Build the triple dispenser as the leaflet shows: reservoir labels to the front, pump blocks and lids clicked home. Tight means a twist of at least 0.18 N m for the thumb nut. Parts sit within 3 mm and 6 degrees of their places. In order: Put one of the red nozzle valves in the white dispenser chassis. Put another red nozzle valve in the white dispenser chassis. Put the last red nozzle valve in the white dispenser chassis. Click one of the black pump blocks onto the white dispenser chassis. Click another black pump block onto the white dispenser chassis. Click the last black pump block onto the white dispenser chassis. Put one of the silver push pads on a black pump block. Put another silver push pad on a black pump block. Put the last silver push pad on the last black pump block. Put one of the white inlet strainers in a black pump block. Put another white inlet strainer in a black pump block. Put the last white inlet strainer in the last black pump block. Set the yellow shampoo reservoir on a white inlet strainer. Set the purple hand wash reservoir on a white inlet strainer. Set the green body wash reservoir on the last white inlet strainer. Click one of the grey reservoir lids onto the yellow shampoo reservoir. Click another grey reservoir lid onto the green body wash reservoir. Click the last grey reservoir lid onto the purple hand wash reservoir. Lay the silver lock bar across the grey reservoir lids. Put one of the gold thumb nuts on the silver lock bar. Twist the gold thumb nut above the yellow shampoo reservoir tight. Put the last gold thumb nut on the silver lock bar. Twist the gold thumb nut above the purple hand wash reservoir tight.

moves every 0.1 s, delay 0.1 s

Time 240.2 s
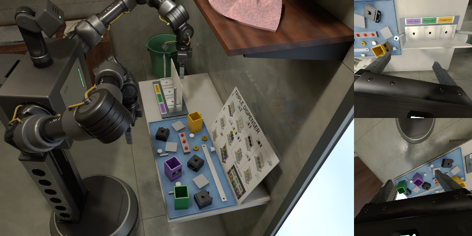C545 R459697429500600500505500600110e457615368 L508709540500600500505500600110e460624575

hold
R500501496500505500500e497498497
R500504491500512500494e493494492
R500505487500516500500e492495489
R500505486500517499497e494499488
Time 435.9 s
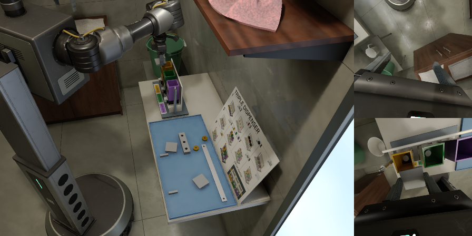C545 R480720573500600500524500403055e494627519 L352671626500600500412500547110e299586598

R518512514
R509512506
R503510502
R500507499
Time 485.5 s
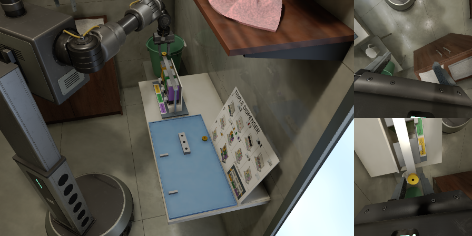C545 R484722594500600500406500466036e470631537 L352671626500600500412500547110e299586598

R500500500500440500500e500501498
R500500500500439500500e501498500
R500500500500440500500e500500499
R500500500500439500500e499502500
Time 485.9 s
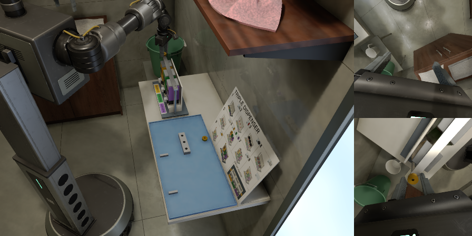C545 R484722594500600500465500406036e470631536 L352671626500600500412500547110e299586598

R500500499500440500500e501501500
R500500500500439500500e500498500
R500500500500439500500e500499500
R500500500500439500500e499501499
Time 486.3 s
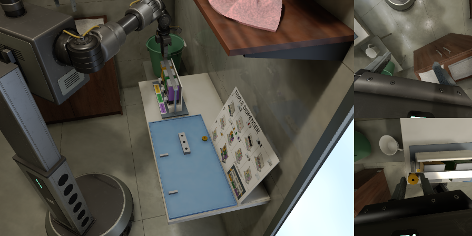C545 R484722594500600500549500413036e470631536 L352671626500600500412500547110e299586598

R500499500500439500500e499502500
R500500500500438500500e499500500
R500500500500438500500e500499501
R500500499500439500500e501500500
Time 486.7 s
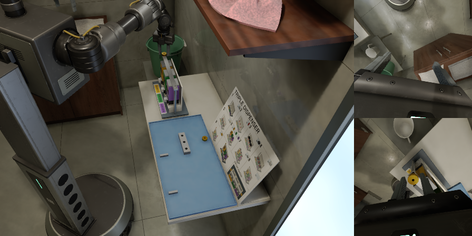C545 R484722594500600500598500482036e470631537 L352671626500600500412500547110e299586598

R500500499500439500500e501501500
R500500500500439500500e500500501
R500500500500439500500e500499500
R500499500500439500500e501498501
